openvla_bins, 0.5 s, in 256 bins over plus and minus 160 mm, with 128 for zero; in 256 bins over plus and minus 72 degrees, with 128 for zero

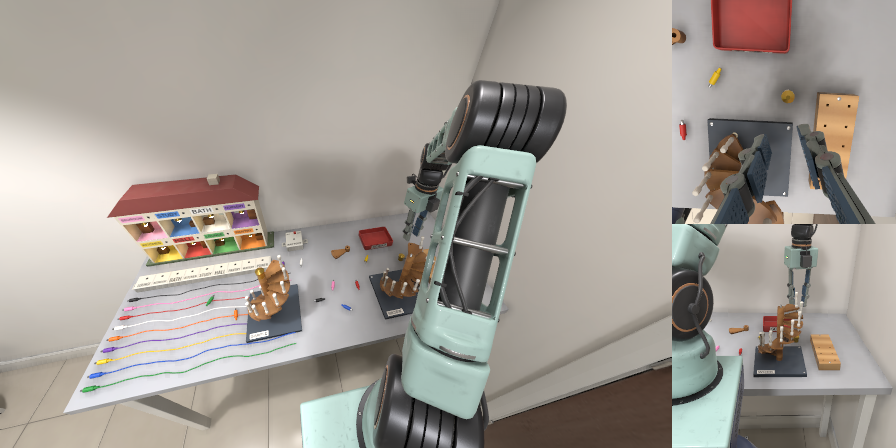R 268 30 787, 0 75 66, 86 -34 38, 34. Base. Camera 729, 0 -74 -67

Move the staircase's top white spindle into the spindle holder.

130 114 84 128 154 151 62 128 128 128
